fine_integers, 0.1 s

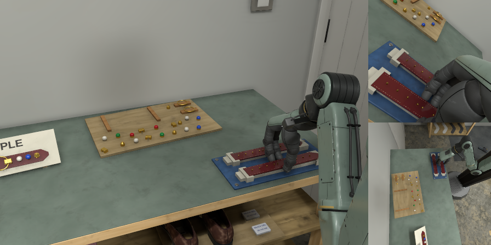R 404 -230 880, -4 0 -100, 94 -33 -4, 30, tips 20 31 149, 31 80 150, 8 80 150, -13 49 74. Base. Camera -10 431 1393, 68 -56 -48, -64 -77 -1
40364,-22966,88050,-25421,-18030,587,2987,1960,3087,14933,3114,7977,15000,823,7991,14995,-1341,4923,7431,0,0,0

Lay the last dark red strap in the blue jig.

40365,-22971,87841,-25419,-18028,589,1464,1970,3502,14869,3008,7726,14903,801,7707,14877,-1340,4921,7440,8,1,4
